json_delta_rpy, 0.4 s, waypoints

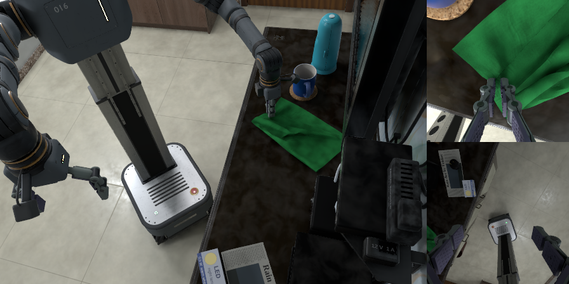R 673 -182 474, 6 0 -100, -36 -93 -2, 106. L 402 431 20, 6 -2 -100, 95 -29 6, 8. Camera 1074 -39 1029, -54 19 -82, 49 86 -13

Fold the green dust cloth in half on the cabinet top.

{"right": {"position": {"x": 0.3, "y": 0.7, "z": -0.1}}, "left": {"position": {"x": 2.3, "y": -0.3, "z": -1.1}, "rotation": {"roll": -0.2, "pitch": 0.1, "yaw": 0.0}, "grip": 0.00}}
